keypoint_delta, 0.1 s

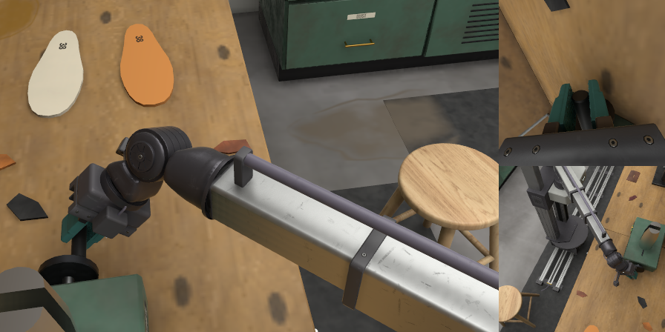R -240 676 526, -68 72 -11, 71 69 12, 20. Camera 1621, 0 72 69, 100 0 0

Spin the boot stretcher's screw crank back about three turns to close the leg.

R480498496496493500487489499
